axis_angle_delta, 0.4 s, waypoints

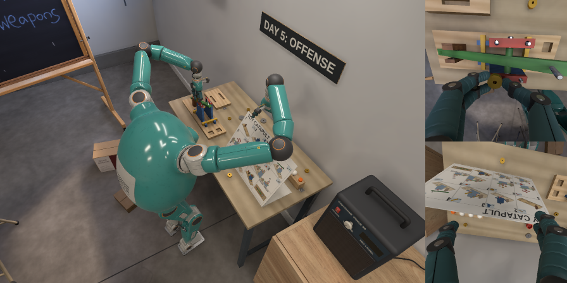R 453 -239 339, 0 0 -100, 0 100 0, 126, tips 0 -75 146, 12 74 147, -12 74 147. L 425 279 179, 1 2 -100, -22 -98 -2, 17, tips 0 17 145, 12 -18 146, -12 -16 146. Base. Camera -309 -760 1204, 42 51 -75, 77 -64 -1

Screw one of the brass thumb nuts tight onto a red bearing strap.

right position: 0.0 0.0 0.0; middle: 0.0 0.0 0.0
left position: -0.1 0.2 0.0; rotation: 0.00 -0.01 -1.00 54.5; gripper: 0.2; thumb: 0.0 -0.8 -0.3; index: 0.0 0.9 -0.3; middle: 0.0 0.5 -0.1
base: 0.0 0.0 0.0
